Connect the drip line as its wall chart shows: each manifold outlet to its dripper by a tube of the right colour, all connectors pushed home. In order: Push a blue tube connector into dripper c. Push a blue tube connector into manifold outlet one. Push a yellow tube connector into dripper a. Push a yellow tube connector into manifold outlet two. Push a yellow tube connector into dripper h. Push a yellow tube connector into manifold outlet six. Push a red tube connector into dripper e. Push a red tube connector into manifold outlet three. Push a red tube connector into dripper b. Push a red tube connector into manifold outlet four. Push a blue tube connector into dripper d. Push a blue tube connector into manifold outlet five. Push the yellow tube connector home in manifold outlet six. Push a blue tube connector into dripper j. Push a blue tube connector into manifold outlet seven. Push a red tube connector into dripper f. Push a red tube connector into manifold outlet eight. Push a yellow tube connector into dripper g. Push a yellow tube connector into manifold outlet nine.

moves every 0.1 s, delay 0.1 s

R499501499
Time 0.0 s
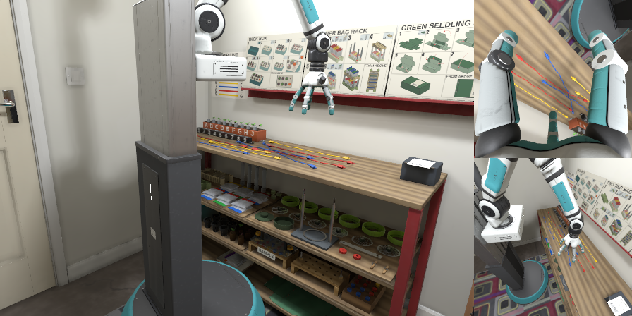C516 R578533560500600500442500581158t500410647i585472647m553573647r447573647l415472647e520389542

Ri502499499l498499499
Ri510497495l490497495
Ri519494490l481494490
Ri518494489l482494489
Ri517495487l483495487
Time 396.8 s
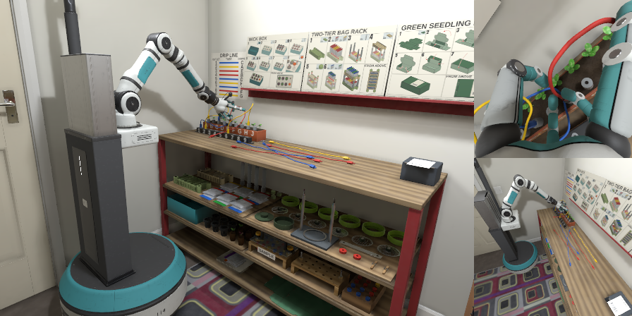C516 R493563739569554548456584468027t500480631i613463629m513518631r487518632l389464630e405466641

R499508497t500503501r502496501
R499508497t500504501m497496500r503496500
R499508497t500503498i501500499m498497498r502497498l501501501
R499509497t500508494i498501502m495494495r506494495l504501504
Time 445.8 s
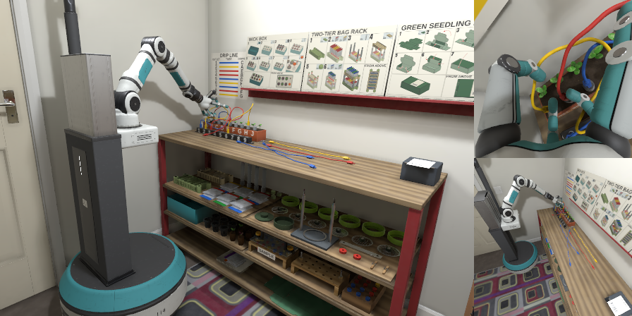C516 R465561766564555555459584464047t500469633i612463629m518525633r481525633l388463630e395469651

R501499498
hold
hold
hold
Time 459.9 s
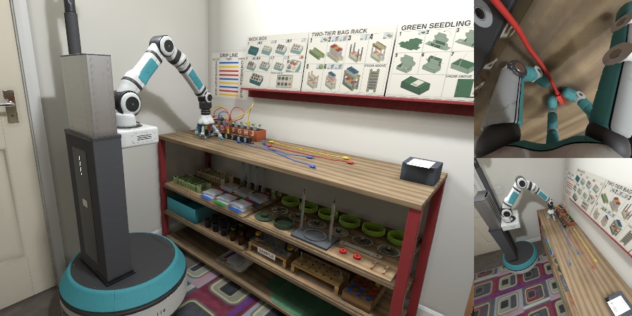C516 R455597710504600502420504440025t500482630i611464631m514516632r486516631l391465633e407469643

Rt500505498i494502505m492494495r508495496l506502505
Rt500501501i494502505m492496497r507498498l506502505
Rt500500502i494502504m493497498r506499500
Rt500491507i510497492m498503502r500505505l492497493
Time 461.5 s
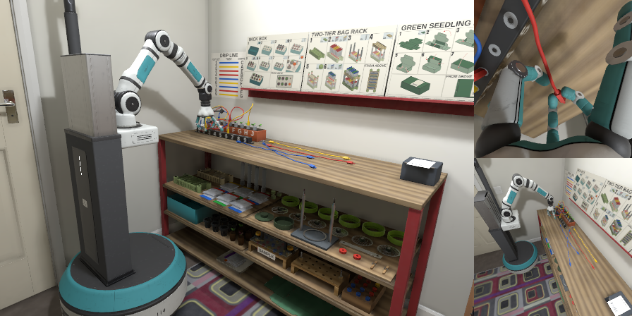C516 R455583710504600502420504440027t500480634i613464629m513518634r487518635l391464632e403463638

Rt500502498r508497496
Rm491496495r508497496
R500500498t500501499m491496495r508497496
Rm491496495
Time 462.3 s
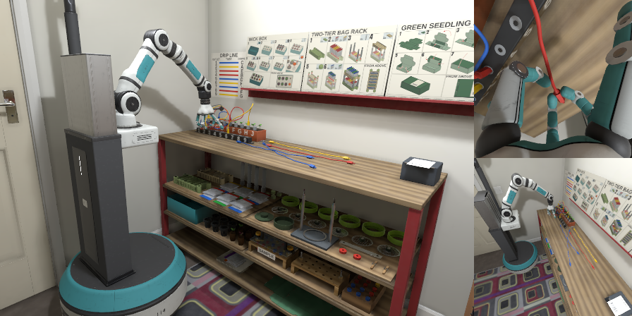C516 R455581710510599501420509440023t500481633i613464629m513516634r488515633l390465632e400462637

R502481506503497478500m489496494r510498496
R503478508505497476500m489496494r510498496
R504478510507496477500
R505479512509495478500m488496494
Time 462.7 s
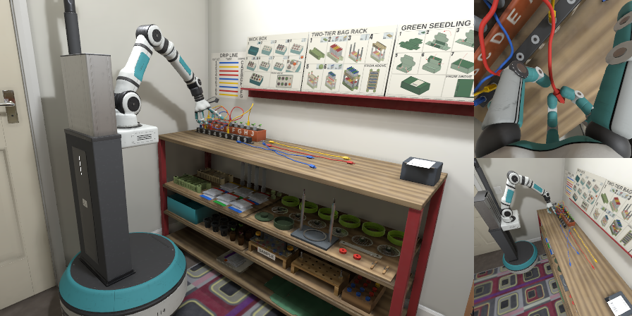C516 R457572714541591507430536438022t500481633i613464629m513515633r488515633l390465632e392457633

R505481512511494480500
R506485513511493482500m488496494r511499496
R508488515511493485500m488497493
R509494516512493487500m487497493
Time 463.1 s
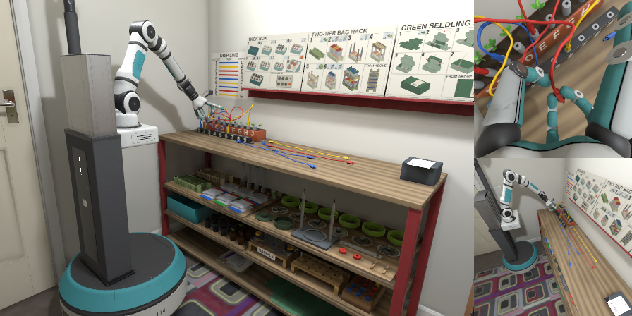C516 R460564720563574524450562440022t500482633i613464629m513515633r488515633l390465632e388455630

R509498516512493489500
R511504517511492491500
R513509517510492492500m487497492r512499495
R514516515510492494500
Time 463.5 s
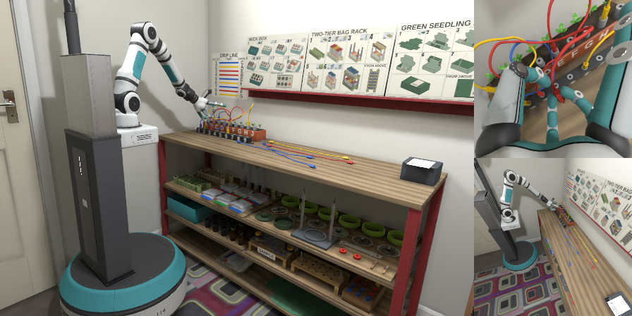C516 R465563729570558542467578446022t500482632i613464629m512515633r488515633l390465632e391457634

R514519514510492497500m486497492
R513521513509493499500r513499495
R512519510506495499500
R509514506504497499500
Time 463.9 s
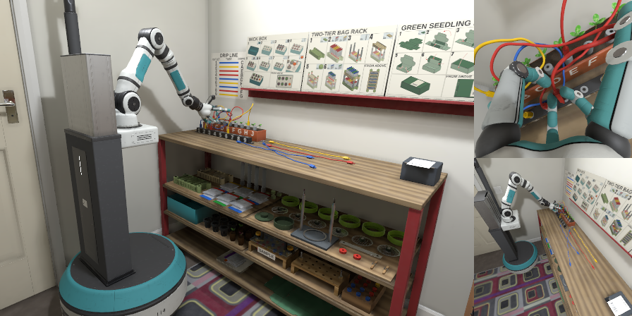C516 R471571736567549555476585453022t500482632i613464629m512515633r488515633l390465632e398464641

R505509502m486498492
R503505500501499500500r514499494
Rm485498492
Rt500500501
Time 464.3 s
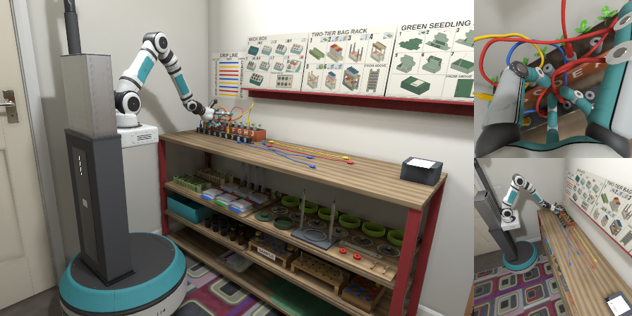C516 R473575737566548558477586455022t500482632i613464629m512515633r488515633l390464632e400465643

Rl495498495
Rt500499501r515500494
hold
Rm484498492l498500498
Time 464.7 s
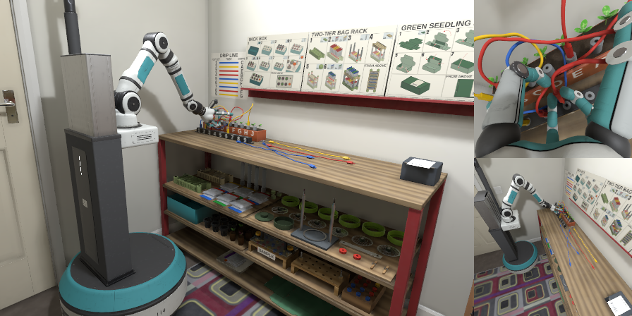C516 R473575737566548558477586455022t500482633i613464629m512515633r488515633l388463630e400465643

hold
Rr516499493
R500503498501501501500
R500508497504503503500l497499497
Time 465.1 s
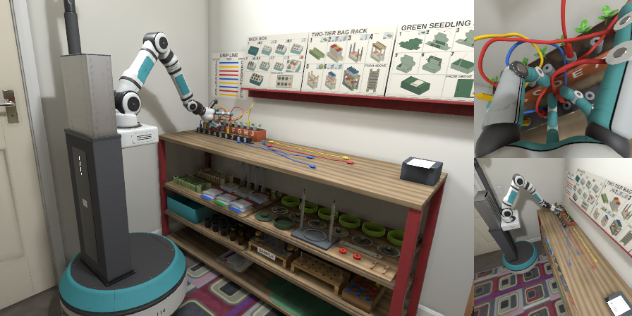C516 R473575737566548558477586455022t500481633i613464629m512515633r488515633l389464631e400466643

R501511496505503504500
R501511495505503505500t500500499m483498492l496499496
R501509496504503503500
R500508497
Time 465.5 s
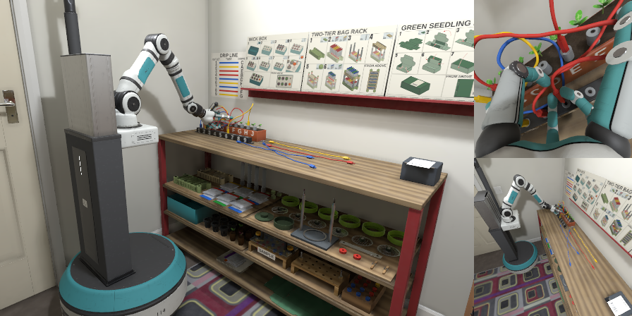C516 R473579736566548558469588463022t500481633i613464629m512515633r488515633l388463630e402467645

R500506498500500500500r517499493l497500497
R500504498m483498491
R501503498r517500492l497500496
Rl496500496
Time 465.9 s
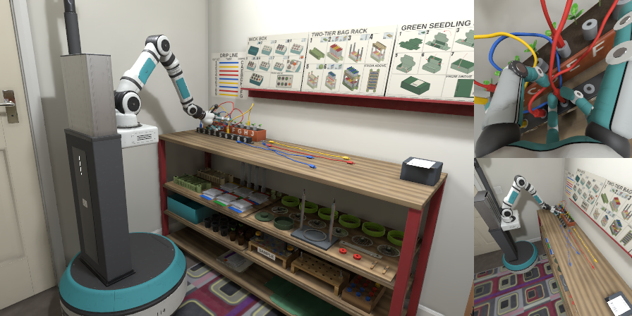C516 R473580736566548558469588464022t500481633i613464629m512515633r488515633l388463629e402468646

Rt500501500l496500495
Rm482498492l496500495
Rm482499491l496500495
R500502498l496500494
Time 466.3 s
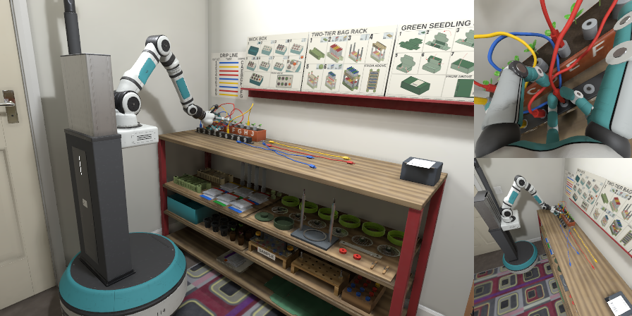C516 R473581736566548558469588464022t500481633i613464629m512515632r488515632l387463629e402468646

Rt500502499l496500494
R499503498499499501500m481499491r517500493l495500493
R498503497497499502500l494499492
R497503496495499502500r518501493l494499492
R497503496494498502500l494499491
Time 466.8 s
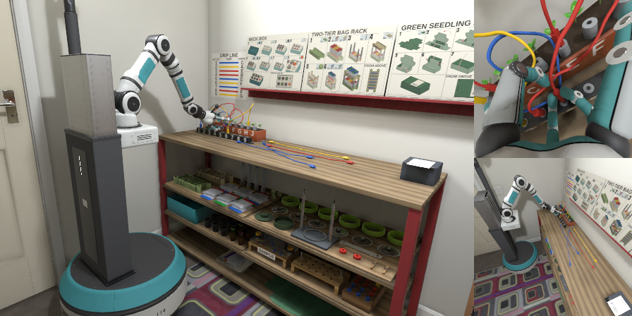C516 R472581736565551556467586460022t500482633i613464629m512515632r488515632l385463627e402467645

R497504496494498503500l494499492
R496504496495499503500l494499492
R496504495495499503500l495499492
R496505495494498503500m480499491l495499493
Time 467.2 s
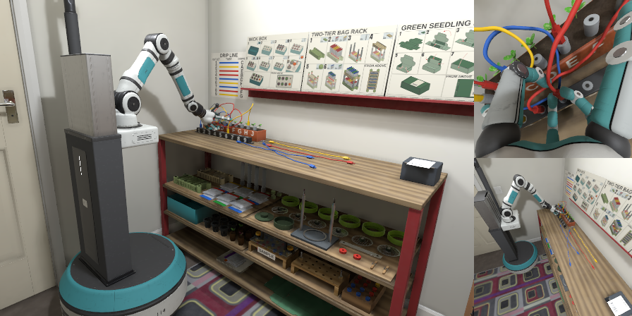C516 R471581736562557553464581454021t500482632i613464629m512514632r488515632l382462624e401466644

R496506495494498503500m480500491l496500493
R496506494494498503500l496500494
R496507495495498502500r520502494l497500494
R498508497m480502492r520502493l497500495
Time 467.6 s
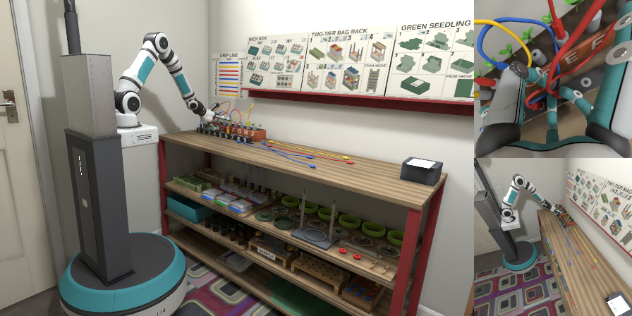C516 R470582735559563550462577448020t500482632i613464629m511513632r487514632l381461623e400465643

R499509498t500499500r520503493l497500495
R501508499r521503493l497501495
R502508498l497501495
R502508495m480504493l498501496
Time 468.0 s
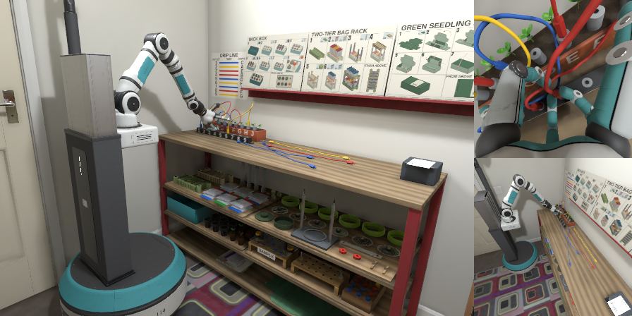C516 R471582736558564550462576447021t500481633i613464629m511513632r488514632l381462623e401466644

R501508495l498501496
R500508496m480505493l498500496
R499508497r522505493l497500495
Rt500501500l497500495
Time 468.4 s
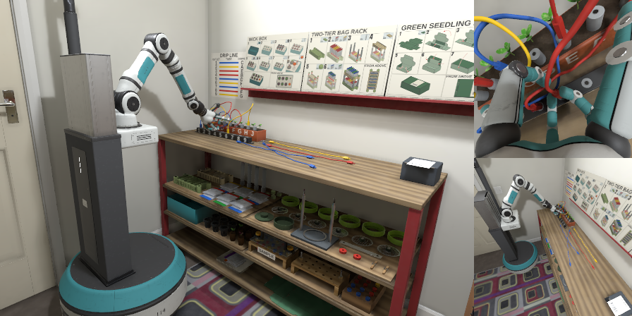C516 R471583736558564550462576447020t500481633i613464629m512513631r488514632l382462624e401466644

Rm479506494l497500495
Rr522505494l497500495
Rm479507494r522506494l497500494
R500507496t500496499m481510494r520509494l497500494
R500506496t500492500m483514495r518513495l497500494
R499504496t500488499m486519495r515517495l496500494
R499502496t500489500m488520496r512519496l496500494
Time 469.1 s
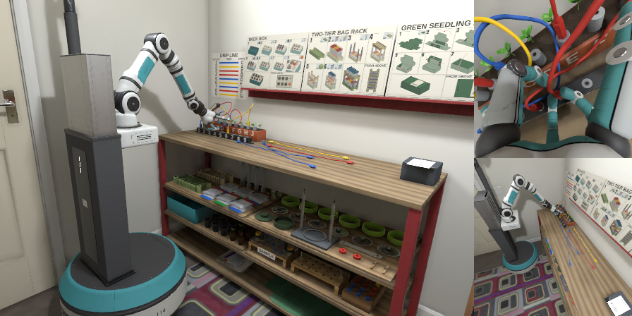C516 R471582736558564550462576447029t500476632i613464629m513518631r488517631l382462624e401466644

R499502496t500494500m489517495r511518496l496500494
R498503495t500499501m488514496r510516497l497500494
Rm489510497r511515498l497499494
R497505493m490508497r510513499l497499494
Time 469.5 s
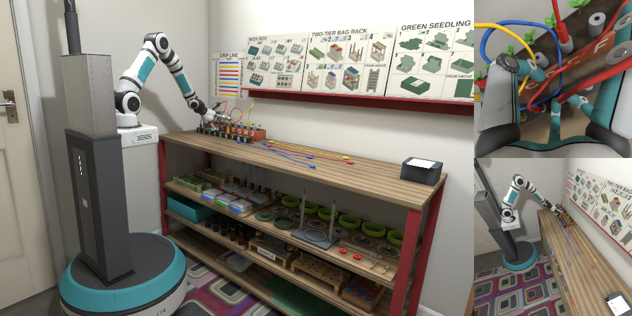C516 R472580737559563550463576447048t500468633i613464629m514531631r488528630l382462624e401466643

R497505493m491506498r510511500l497499494
R497505493m491505498r509510500l497499494
Rm491504498l497499494
R497505493m492503498r508508501l497499494
Rm492502498r507507501l496499494
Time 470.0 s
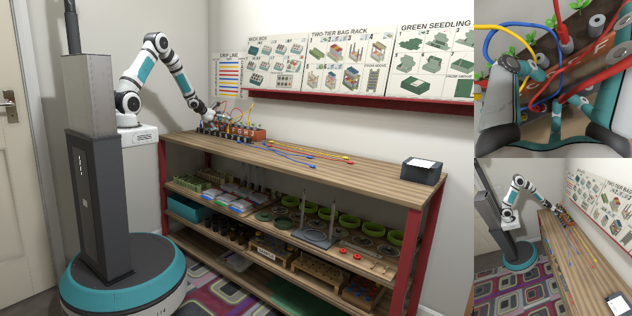C516 R471580737559563551463576447050t500469633i613464629m514531632r487530631l382462624e400465643

Rm493501498r507506501l496499494
Rr506505500l496499494
R498504494m494501497r505505500l496499494
Rm495500497r505504500l496499494
Rr504504500l496500494
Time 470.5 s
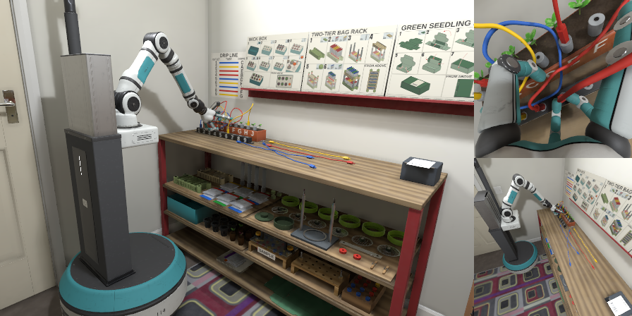C516 R471580736558564550463576447049t500469633i613464629m514530633r487530633l382462624e400465643

Rm496499497r503503500l496500494
Rm496499497r503503500l496500494
Rm497498497r502502500l497499494
Rm498498498l497499494
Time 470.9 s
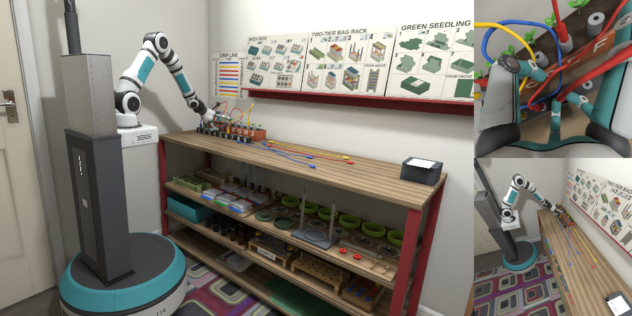C516 R471581736558564550462576447048t500469633i613464629m514529632r486530633l382462624e400465643

Rr498497500l497499494
Rm501498500r499498500l496500494
Rm502498501r495495500l496500494
Rm504498502l496500494
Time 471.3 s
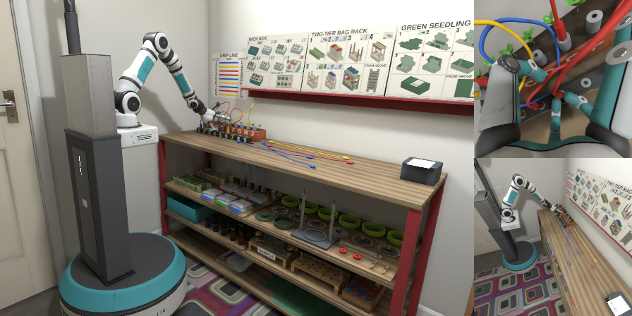C516 R470581735558564550462576447047t500469633i613464629m513527630r486529633l382461624e400465643

R501501497501500500500m505499502l497500494
R501498498504501500500r499499499l497500494
R501494498507503500500l497500494
R502490499510505499500l497500494
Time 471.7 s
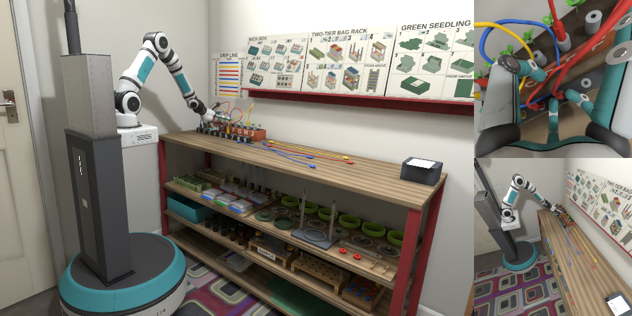C516 R471580735559562551461578450046t500469633i613464629m518525633r482526633l382462624e400465642

R502488500511505499500t500501500m499498500r501498500l502501501
R502492499508504499500t500504500m497496500r502496500l504501504
R501497498504502499500t500508500m497496500r502496500l504501504
R500500499502501500500t500508500m497496500r502496500
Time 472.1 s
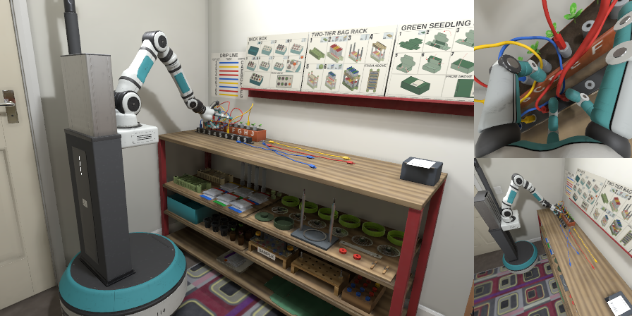C516 R471576736563555555459584463041t500471633i613464629m516523633r483523632l387464629e399464642

Rm497496500r503496500
R501501498r503496500l498499498
Rt500503498i499500501m498498499r501498499l499499498
R500503497t500501500i500499500m499499500r501499500l498499498
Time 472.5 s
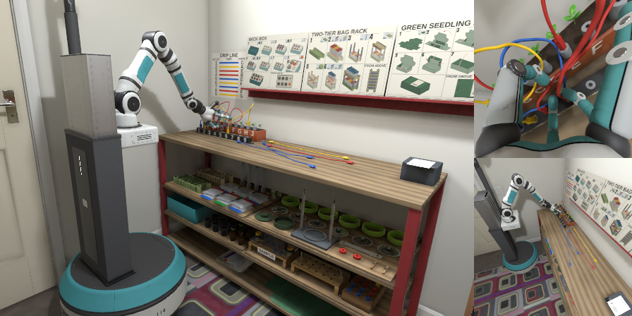C516 R471576736563555555459584464030t500478633i613464629m514519633r486519632l389464631e399464642

R499505497t500504500m498496500r502497500
R499507498m497496500l497499497
R499508498t500504500m497496500r503496500
R499508497t500504500i500501500m497496500r503496500
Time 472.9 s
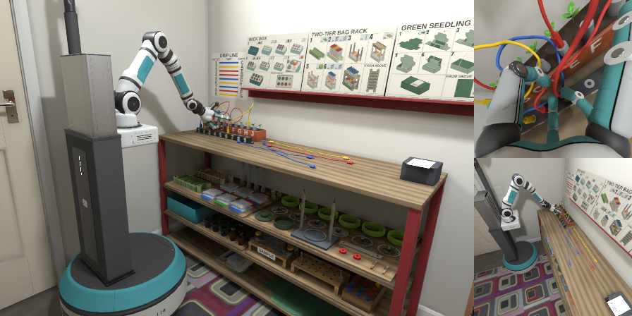C516 R471578736563554555459584464022t500482632i613463629m511515633r488516632l389464631e400465643

R500508496m497497500r503496500
R500509496t500502499i500501501m498500500r502498499
R500509496t500507495i496501504m495497497r505496496l501500500
R500510497t500510493i494502505m493497496r507495495l504501503
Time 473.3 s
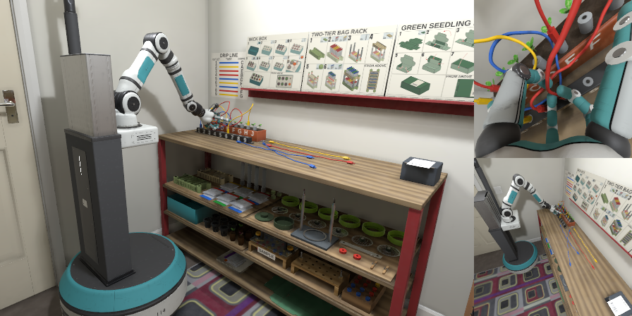C516 R471580735564554555459584464012t500486632i613464629m510507630r489510631l390464632e400466644

R500511497t500507496i494502505m494500499r506498498l506502505
R500511497t500494504i503499497m499508505r501504504l492498493
R500512497t500492506m499511507r500506506
R500512497t500492506m499513508r500508506l492497492
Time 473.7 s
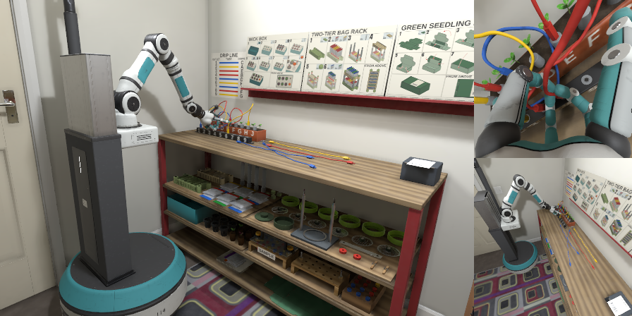C516 R471582735564554555459584465006t500489630i609465632m510502627r489505629l393465634e401467645

R500511497t500498502m499514508r501509506l497499496
R499510498t500501500m499515509r502510506l498499498
Rt500502499i502499499m498517510r502511506
Rt500501499m498519510r503512506l498500499
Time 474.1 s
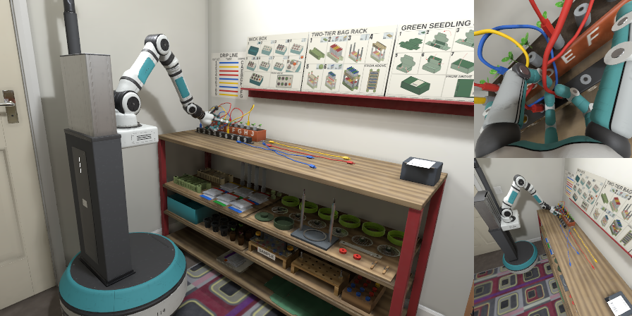C516 R471583735564554555459584465010t500485634i612464630m510503628r488507632l387463628e401467646

Rm498521511r505509503
Rm498523512r506508501
Ri501500499m498524512r507507500l500501500
Rm498526512r508507499
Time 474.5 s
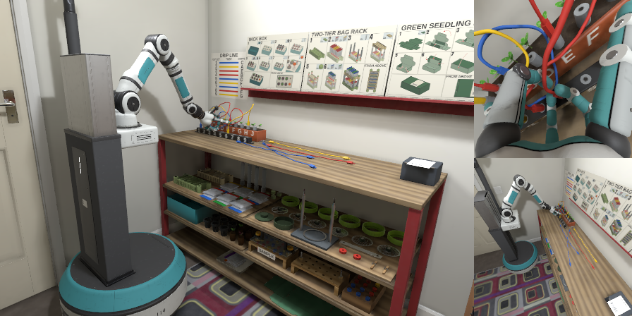C516 R471583735564554555459584465012t500486633i612463630m510503628r488512635l387463629e401467645

Rt500498500m499529512r508508499l499501499
R499508497t500495500m501533512r506511498l497500496
R499506497t500492500m504538511r504513497l495499495
R499505497t500490500m507542508r501515496
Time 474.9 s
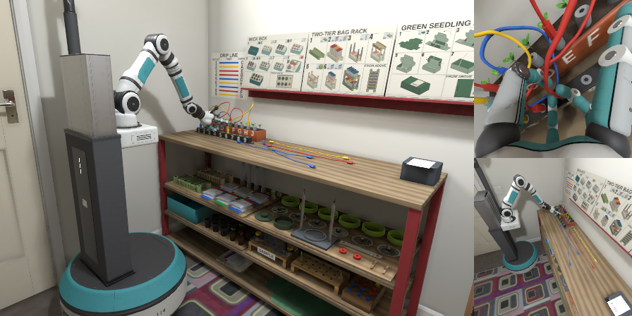C516 R471582735564554555459584465020t500482633i612464630m512508630r488518635l389465631e401467645

R499502497t500490500m507535501r499517496l496498496
R500502497m506527499r498514498
R500502497t500497500m504521500r499511499l499499499
R500501497m503515502r496496502
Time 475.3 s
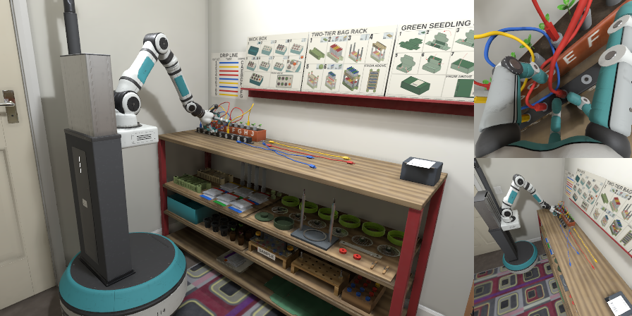C516 R470580735564555554459584464053t500471633i612464630m515537633r487532630l386463628e400466644

R499501496m503511502r497492502
R498501495m502507503r497491502
R496499495m502502503r499494501
R494497492m501497502r500497500
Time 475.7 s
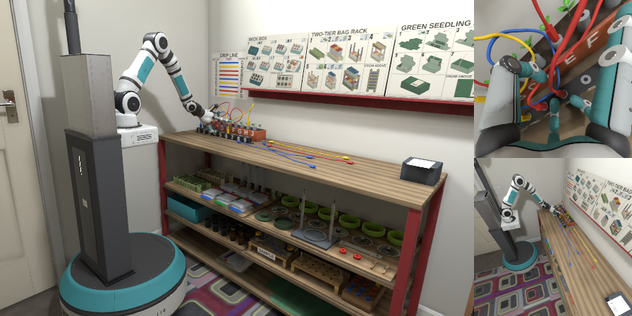C516 R470580734563555555459584464055t500471633i612464630m517544635r483526633l386463628e400465643

R490495488m499487499
R486492483m498484497
R482490478m499485497
R478488473m500490498
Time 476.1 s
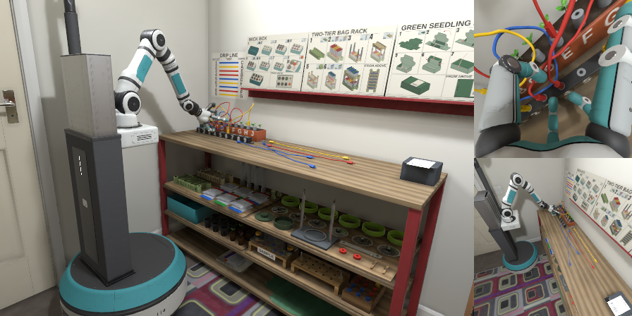C516 R464577729563554555459584464046t500471633i612464630m517531634r483524633l386463628e395460637

R474487469
R472486466
R474486466500501501500
R480487470500505503500
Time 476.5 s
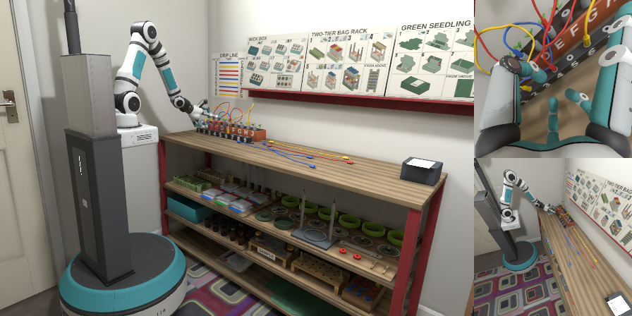C516 R452571716564554555459584464042t500471633i612464630m517524633r483524633l386463628e386452625

R489488475500510506500
R501490480500515509500
R510492484500519511500
R517495487500522513500
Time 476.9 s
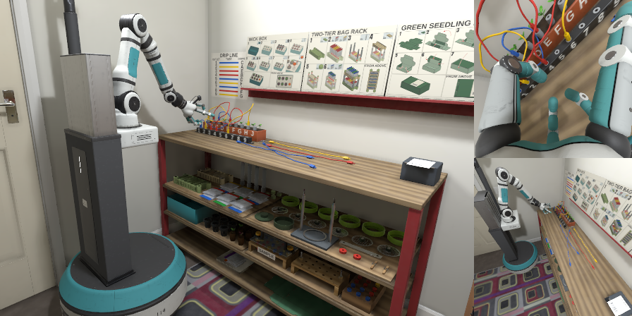C516 R449565706566561544445579473042t500471633i612464630m517524633r483524633l386463628e381449616

R521497488501523514500t500498500i501500499m499499500r500499500
R523499488501523513500t500501500
R523500488500523513500t500499500m498498499r501498499l501501501
R523501490499523514500t500499500m500499500r500499500l501500501
